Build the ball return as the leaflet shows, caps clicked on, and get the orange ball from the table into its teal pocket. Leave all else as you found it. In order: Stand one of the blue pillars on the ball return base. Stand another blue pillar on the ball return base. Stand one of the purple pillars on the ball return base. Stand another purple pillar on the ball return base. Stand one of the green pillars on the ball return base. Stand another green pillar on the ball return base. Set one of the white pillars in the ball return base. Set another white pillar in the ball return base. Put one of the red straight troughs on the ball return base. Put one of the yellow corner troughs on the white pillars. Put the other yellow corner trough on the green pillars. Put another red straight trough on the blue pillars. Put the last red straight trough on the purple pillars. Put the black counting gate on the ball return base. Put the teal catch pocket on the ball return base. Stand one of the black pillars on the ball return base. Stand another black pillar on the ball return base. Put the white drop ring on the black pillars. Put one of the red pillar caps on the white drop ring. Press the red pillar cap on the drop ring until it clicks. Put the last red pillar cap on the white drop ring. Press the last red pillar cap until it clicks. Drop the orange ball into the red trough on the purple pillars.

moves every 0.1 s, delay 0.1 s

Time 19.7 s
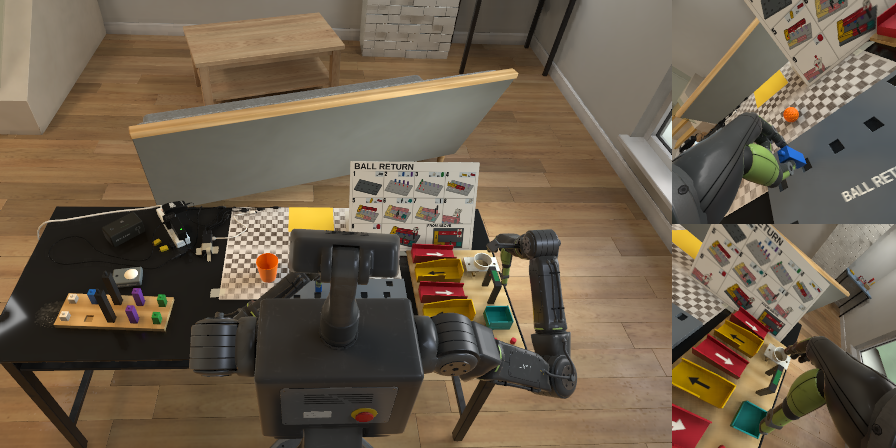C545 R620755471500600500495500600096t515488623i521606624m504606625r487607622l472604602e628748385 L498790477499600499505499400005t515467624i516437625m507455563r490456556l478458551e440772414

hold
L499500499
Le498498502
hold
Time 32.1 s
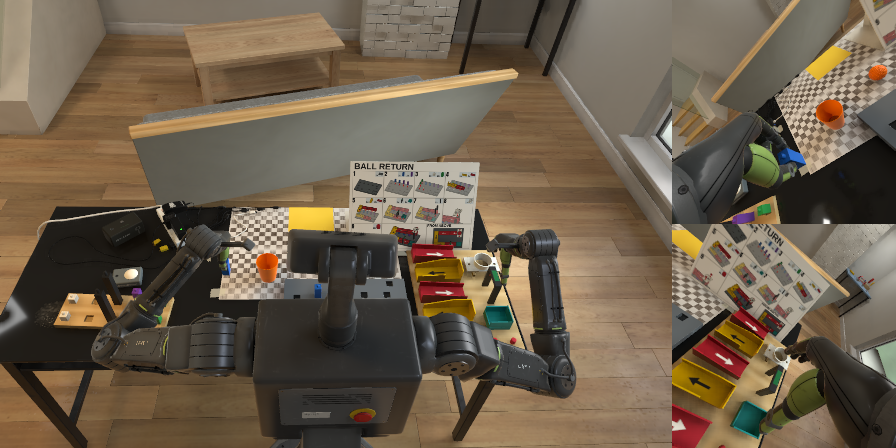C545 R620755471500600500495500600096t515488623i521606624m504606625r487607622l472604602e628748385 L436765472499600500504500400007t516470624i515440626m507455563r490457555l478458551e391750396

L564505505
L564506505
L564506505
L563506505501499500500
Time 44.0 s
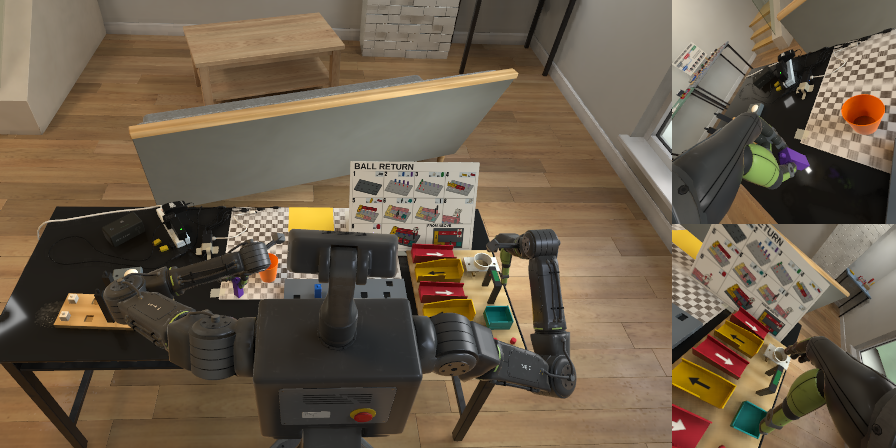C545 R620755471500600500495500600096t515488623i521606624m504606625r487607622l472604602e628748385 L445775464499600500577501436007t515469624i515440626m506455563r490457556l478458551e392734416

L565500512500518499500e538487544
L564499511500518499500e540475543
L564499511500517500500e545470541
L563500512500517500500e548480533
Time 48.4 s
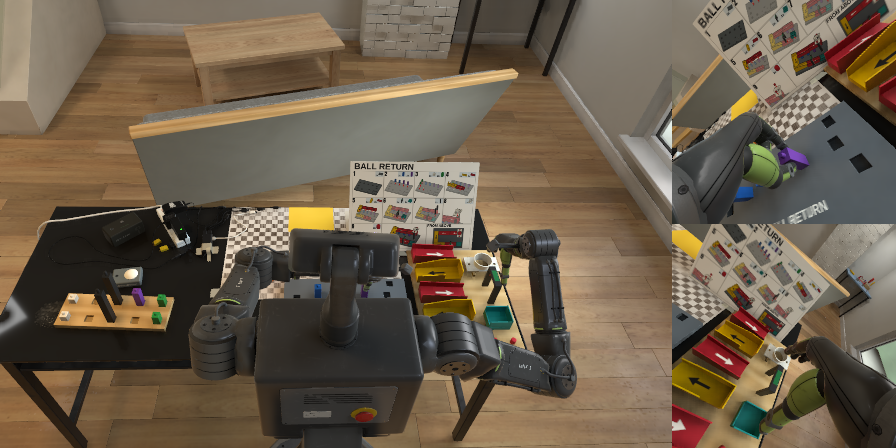C545 R620755471500600500495500600096t515488623i521606624m504606625r487607622l472604602e628748385 L533792479499600500506500400007t515469624i515440626m506455563r490457556l478458551e458737444

L500505498t501488497i502511497
L500504498501500500500t500496499i500504499
L499501499t500501500i500499500
L499500499t500503500i499497500
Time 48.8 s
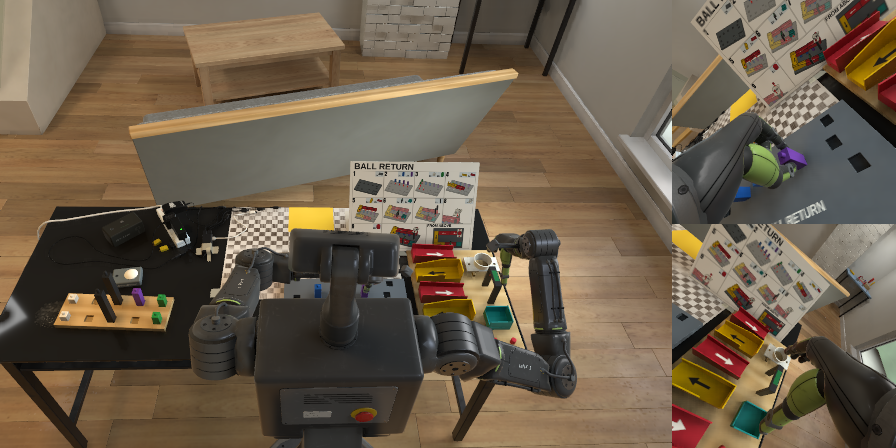C545 R620755471500600500495500600096t515488623i521606624m504606625r487607622l472604602e628748385 L533794479499600501506501400008t515470624i515439626m506455563r490457556l478458551e458738444

Lt500505500i499495500
Lt500509500i500489499m500502503r500502504l500502504
Lt500506500i500492499m500501504r500501504l500501503
Lt500502500i500496500m500501508r500502507l501502506
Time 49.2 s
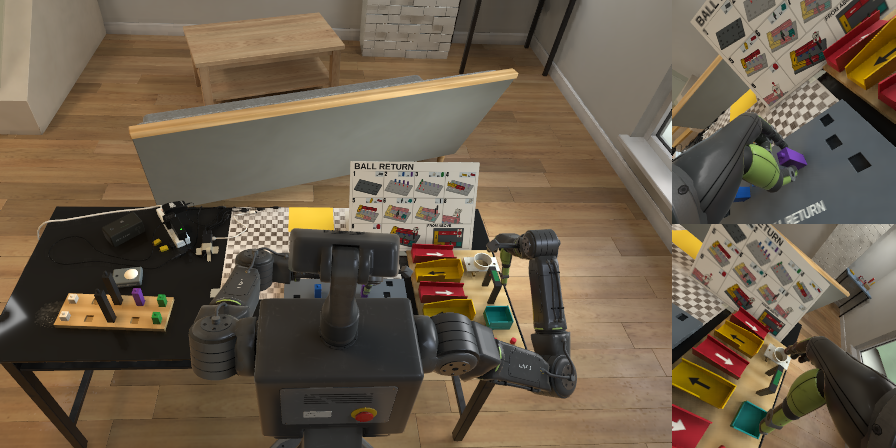C545 R620755471500600500495500600096t515488623i521606624m504606625r487607622l472604602e628748385 L533794479499600500506501400018t515477625i515431625m506456564r490458558l478459553e458738444

Lm500501507r500500504l500500503
Lm500500506r500500503l500500503
L499497499m500500502r500500502l500500502
L499486499m500500502r500500502
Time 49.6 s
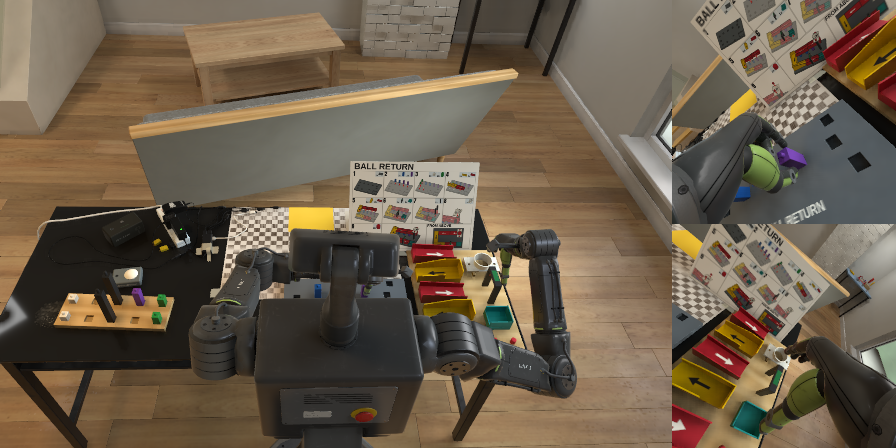C545 R620755471500600500495500600096t515488623i521606624m504606625r487607622l472604602e628748385 L533794479499600500506501400019t515477624i515429626m506457572r490459563l478460557e458738444

L498474499m500500502
L491467499r500500502l501500501
L481467498500501501500m500499501r500501501
L462477496r500501501e465487504
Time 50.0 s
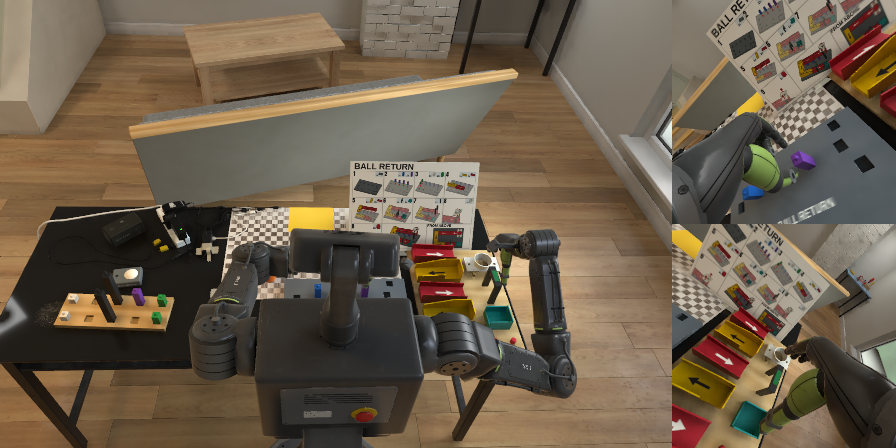C545 R620755471500600500495500600096t515488623i521606624m504606625r487607622l472604602e628748385 L531783479499600501506501400019t515477625i515429626m506457574r490459565l479460559e456735445

L444490493499500502500l500501501e449491499
L435498492499500502500e442496492
L435499492499501502500e441497486
L435499492e441494481
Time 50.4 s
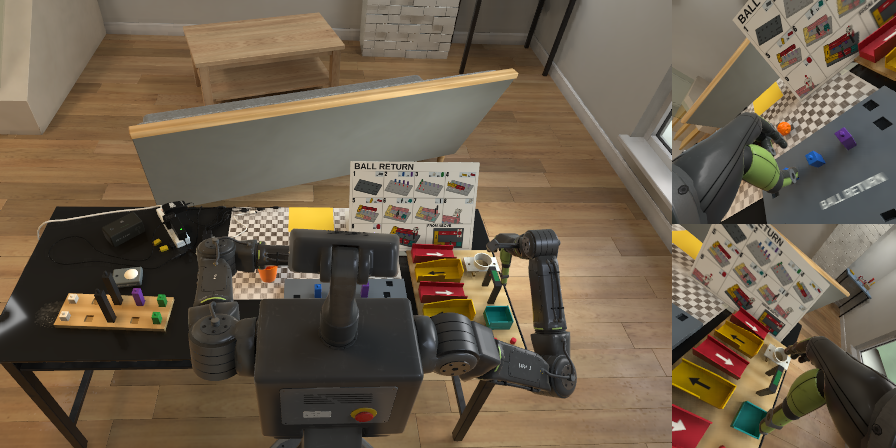C545 R620755471500600500495500600096t515488623i521606624m504606625r487607622l472604602e628749385 L507779477497600501505501400019t515477625i515429626m506457574r490460566l479461560e436731445

L436499492500500502500e442491477
L436499492500500502500e444489472
L436499492499501502500
L436499492499501502500
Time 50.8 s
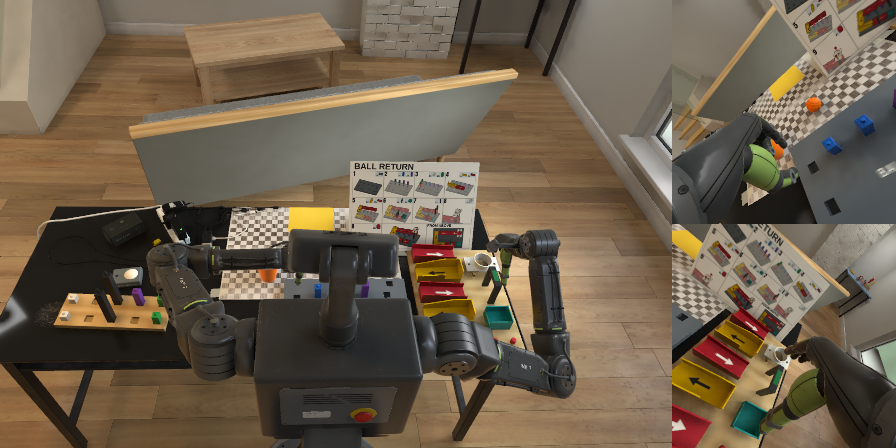C545 R620755471500600500495500600096t515488623i521606624m504606625r487607622l472604602e628749385 L480779475494600501505501400019t515477625i515429626m506457574r490460566l479461560e410728435

L435499492
L436498492500500502500e457484453
L436498492500501502500e463481451
L437499493500501502500
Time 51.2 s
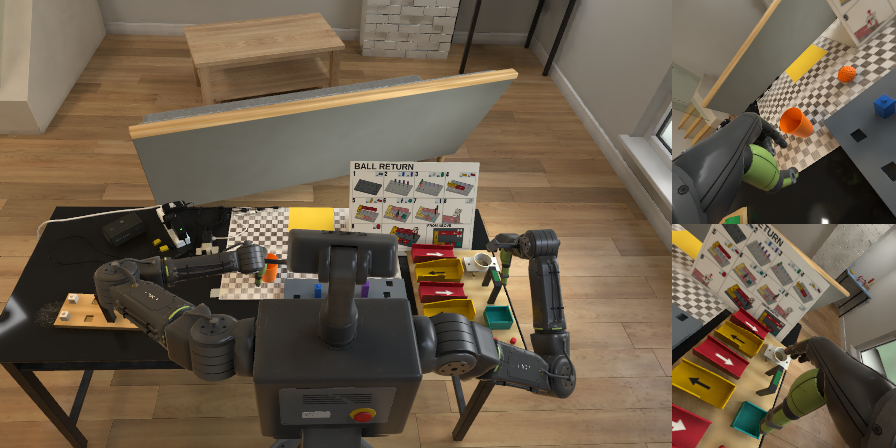C545 R620755471500600500495500600096t515488623i521606624m504606625r487607622l472604602e628749385 L452779472491600500503500400019t515477625i515429626m506457574r490460566l479461560e389722417

L436499492500500502500
L435499492500500502500
L436499493500501502500
L436498493
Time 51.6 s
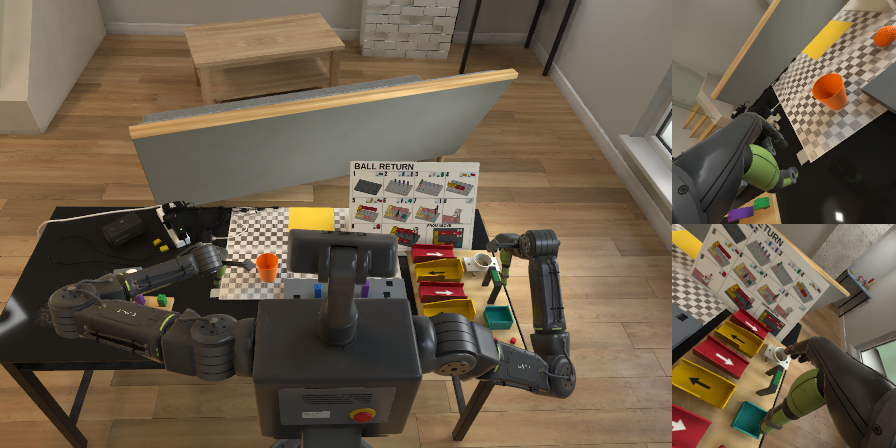C545 R620755471500600500495500600096t515488623i521606624m504606625r487607622l472604602e628749385 L424779470488599500502500400019t515477625i515429626m506457574r490460566l479461560e377715395

L436498493500500502500
L436499493500500502500
L436499493500500502500
L436498493500500502500
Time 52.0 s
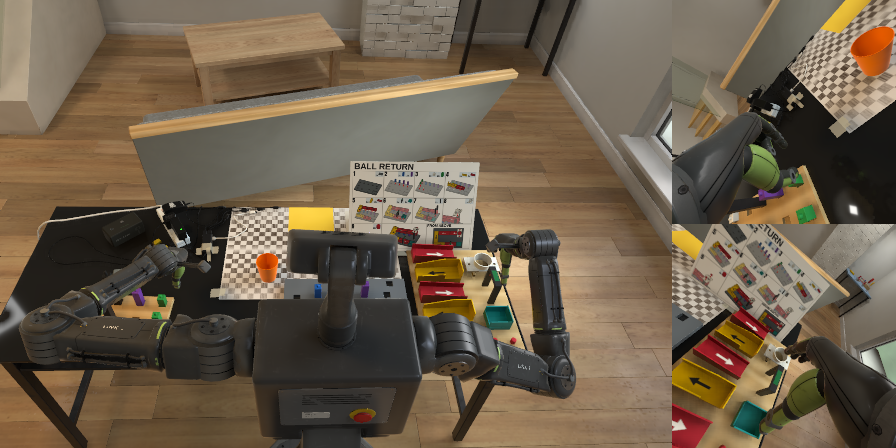C545 R620755471500600500495500600096t515488623i521606624m504606625r487607622l472604602e628749385 L396779467486599499502500400019t515477625i515429626m506457574r490460566l479461560e373710378

L439499494501501502500
L448503495501501502500
L459507495500500502500
L475513497
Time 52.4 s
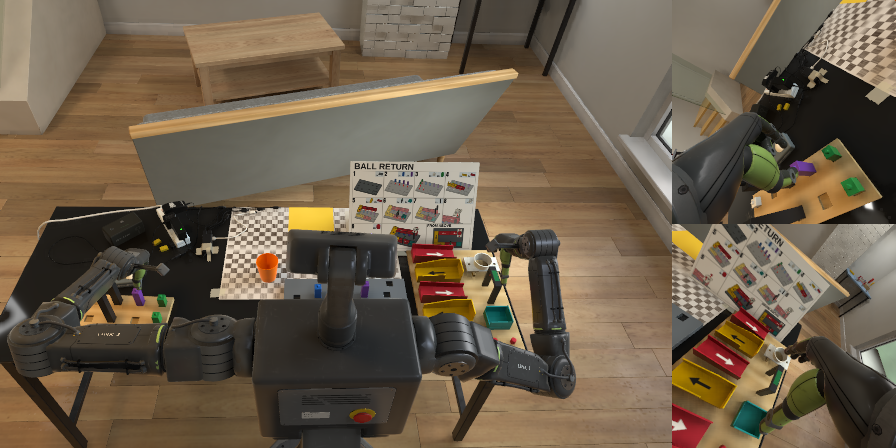C545 R620755471500600500495500600096t515488623i521606624m504606625r487607622l472604602e628749385 L372779465484599500501500400019t515477625i515429626m506457574r490460566l479461560e373707370

L488517498
L497512500
hold
L500500499
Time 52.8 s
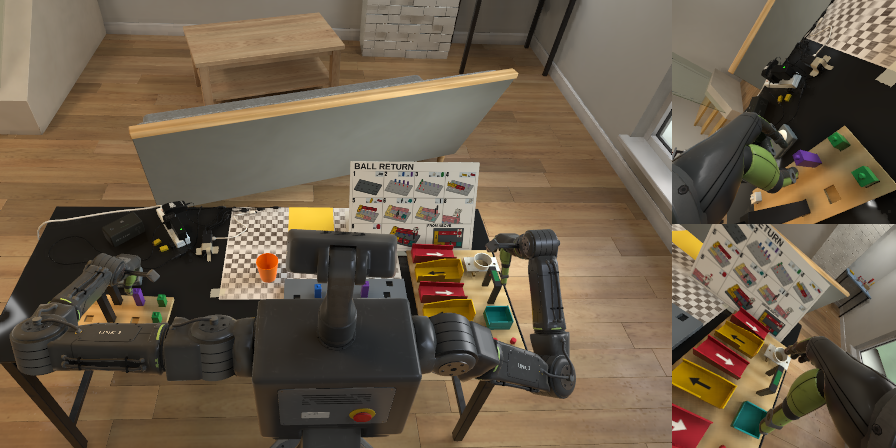C545 R620755471500600500495500600096t515488623i521606624m504606625r487607622l472604602e628749385 L367785465483599500501500400019t515477625i515429626m506457574r490460566l479461560e373707371

hold
L500501499
L501509501
L502518502
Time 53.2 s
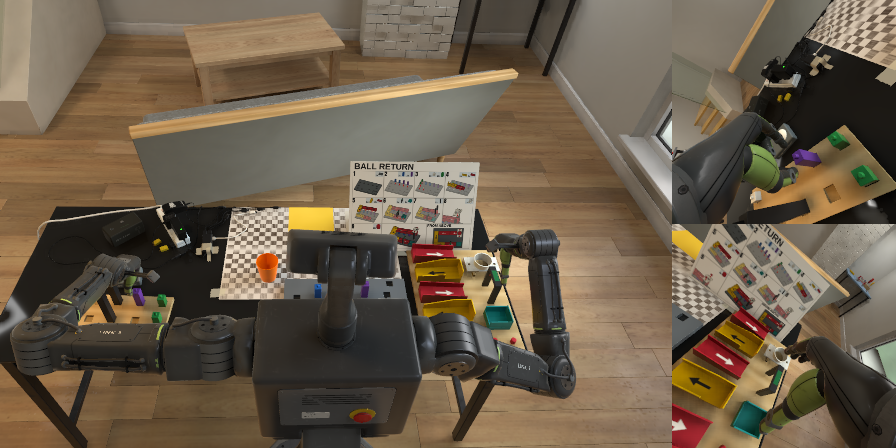C545 R620755471500600500495500600096t515488623i521606624m504606625r487607622l472604602e628748385 L367786465483599500501500400019t515477625i515429626m506457574r490460566l479461560e373707371

L501521501
L500518500t500495500i500507500
L500510500
L501503500t500495500i500507500
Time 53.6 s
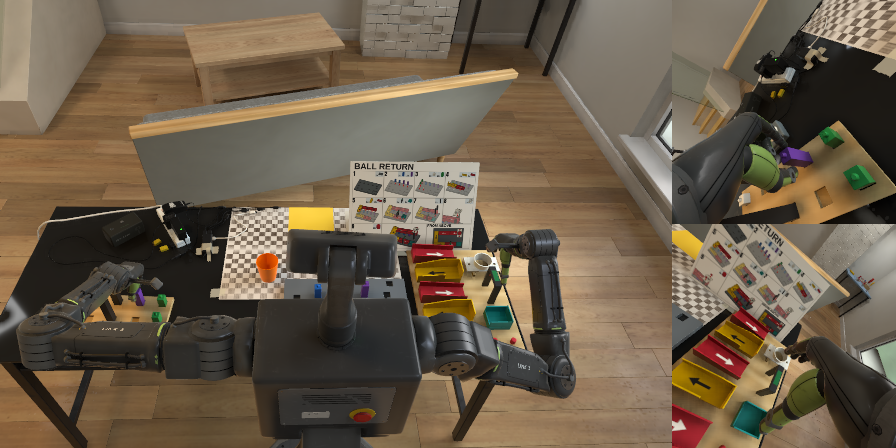C545 R620755471500600500495500600096t515488623i521606624m504606625r487607622l472604602e628748385 L367794465483599500501500400015t515475625i515432626m506456574r490460566l479461560e373710374

Lt500495500i501507500
Lt500495500i501507500
Li501507500
Lt500496499i500506498
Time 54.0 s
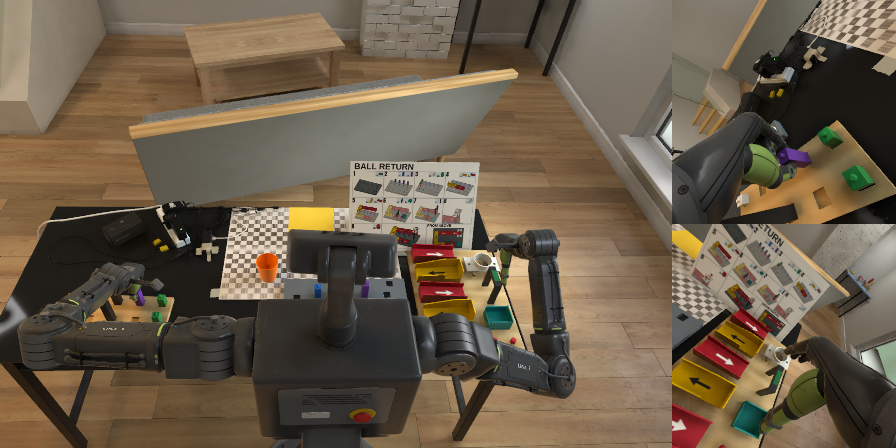C545 R620755471500600500495500600096t515488623i521606624m504606625r487607622l472604602e628748385 L367794465483599500501500400008t515471625i516439627m506456574r490460566l479461560e373710375

Lt501491497i502510496m500500497r500500498l500499498
Lt501485495i502515494r500500497l501500497
Lm500500497l501499497
L500498499t501484495i502515495m500500497r500500497l501499497
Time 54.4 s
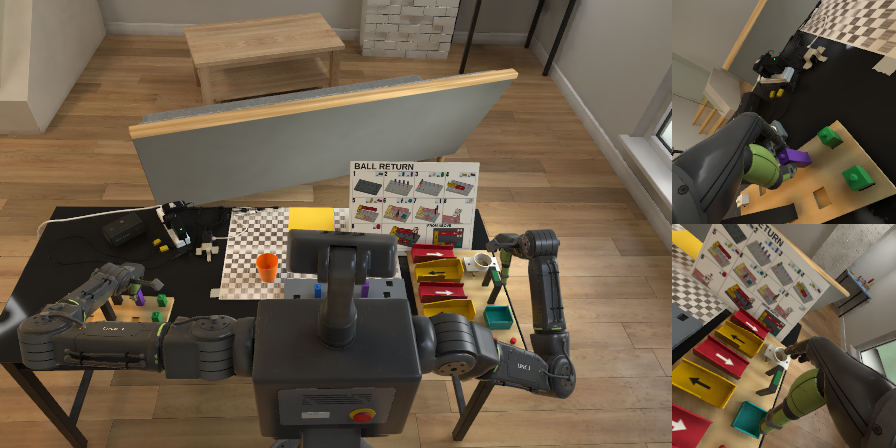C545 R620755471500600500495500600096t515488623i521606624m504606625r487607622l472604602e628748385 L367794465483599500501500400007t515470624i516440626m506456572r490460564l479461558e373710375

L500491500m500500497r500500497
L502482500500501500500m500500497l500500498
L508472500500502500500m500500497r500500497l500500498
L517466501500504500500
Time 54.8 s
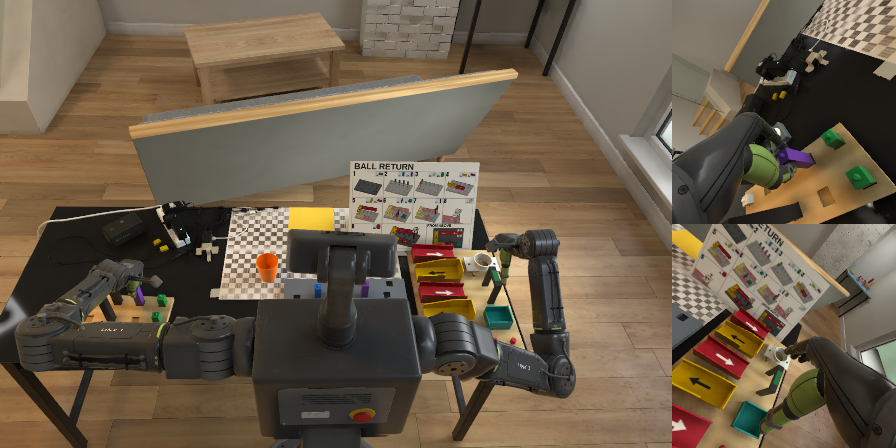C545 R620755471500600500495500600096t515488623i521606624m504606625r487607622l472604602e628749385 L368790465483599500500500400006t515469624i515440626m507456568r490460561l479460555e373709373

L536471503500509500500t502486496m500500497r500499497l500499498
L555481505500513500500
L564489507500515500500m500500497r500499498l500499498
L566494506500515500500
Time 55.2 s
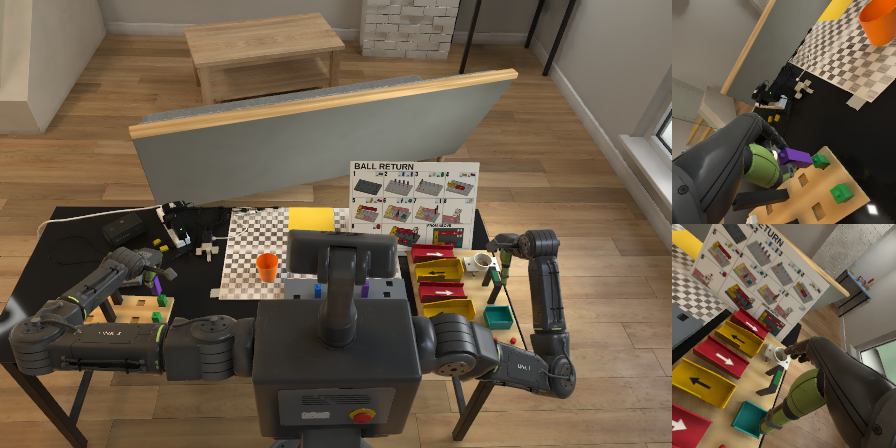C545 R620755471500600500495500600096t515488623i521606624m504606625r487607622l472604602e628748385 L385779466483598503486500401007t515470624i515440626m507456565r490459558l479459552e373707371

L567496506500516500500
L567496506499516500500t501485496m500499498r499499499e501507527
L566495506499516500500e503506533
L566495506500516499500
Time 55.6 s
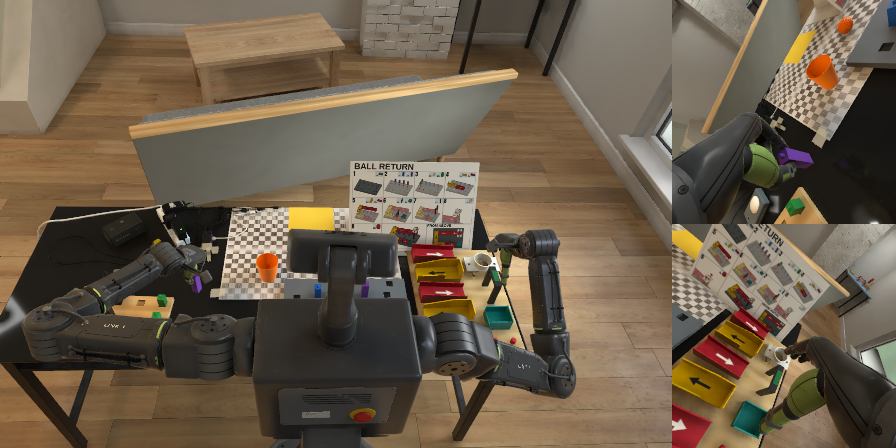C545 R620755471500600500495500600096t515488623i521606624m504606625r487607622l472604602e628748385 L414777469483598506463499407007t515470624i515440626m507455563r490458557l478459551e373710379

L567496505500516499500
L567495505500516500500
L565495505500516500500
L565495506500516499500e520509547
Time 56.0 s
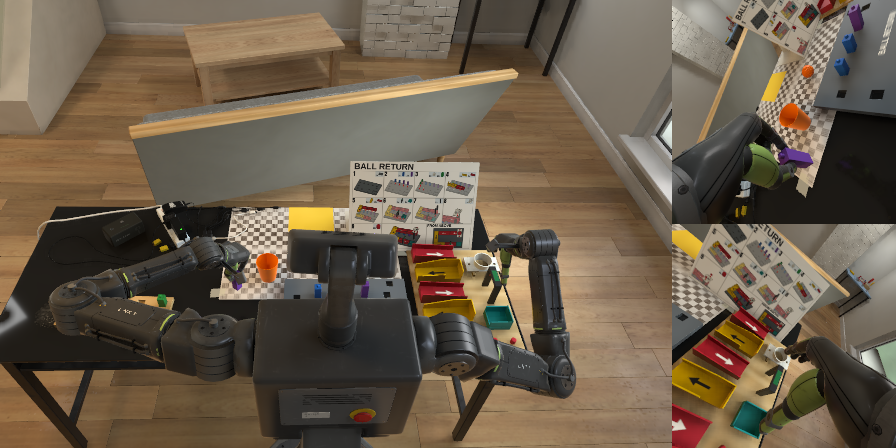C545 R620755471500600500495500600096t515488623i521606624m504606625r487607622l472604602e628749385 L443776471485598510442499419007t515470624i515440626m507455562r490458556l478459551e377714396

L566496506500515499500e525506550
L565496506500515500500e530505550
L565495505500516500500e535506548
L565494505501516500500e539506545
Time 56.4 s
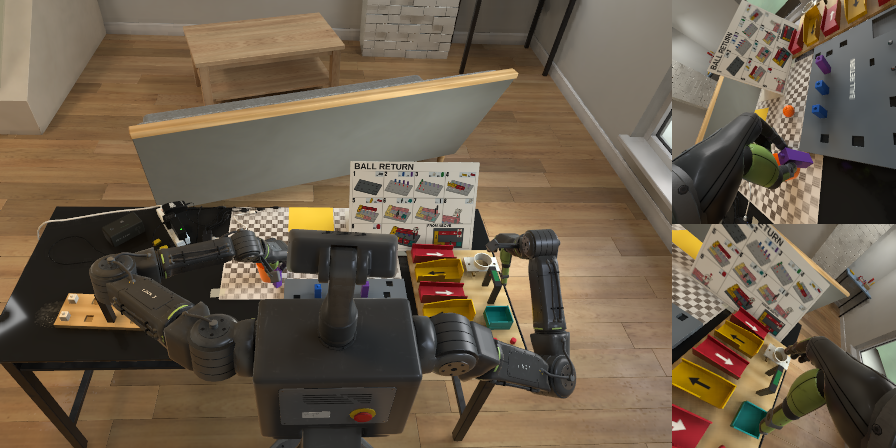C545 R620755471500600500495500600096t515488623i521606624m504606625r487607622l472604602e628749385 L472774473488598512425499434007t515470624i515440626m507455562r490458556l478459551e388718417

L565495505501516499500e542503542
L565495505501516499500
L565495506501516499500
L565494506500515500500
